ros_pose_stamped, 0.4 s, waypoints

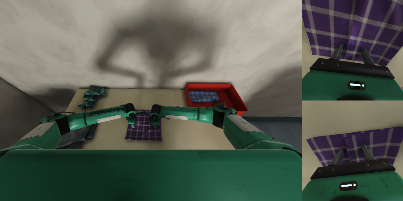R 465 -32 14, 1 0 -100, -100 -3 -1, 60. L 470 143 14, -1 0 -100, -100 2 1, 60. Base. Head 0 54. Camera 127 1 817, 58 0 -82, 0 -100 0
right_pose: {position: {x: 0.4646, y: -0.0324, z: 0.0141}, orientation: {x: -0.719, y: 0.695, z: -0.001, w: 0.004}}
right_gripper: {position: 0.0604}
left_pose: {position: {x: 0.4702, y: 0.1430, z: 0.0137}, orientation: {x: 0.698, y: -0.716, z: -0.003, w: 0.004}}
left_gripper: {position: 0.0603}
base: {forward: 0.0000, left: 0.0000, turn_left: 0.000}
head: {pan: 0.001, tilt: 0.951}

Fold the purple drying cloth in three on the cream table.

right_pose: {position: {x: 0.4606, y: -0.0324, z: 0.0121}, orientation: {x: -0.719, y: 0.695, z: -0.002, w: 0.005}}
right_gripper: {position: 0.0743}
left_pose: {position: {x: 0.4662, y: 0.1430, z: 0.0117}, orientation: {x: 0.699, y: -0.715, z: -0.003, w: 0.004}}
left_gripper: {position: 0.0751}
base: {forward: -0.0001, left: 0.0007, turn_left: 0.000}
head: {pan: -0.002, tilt: 0.952}
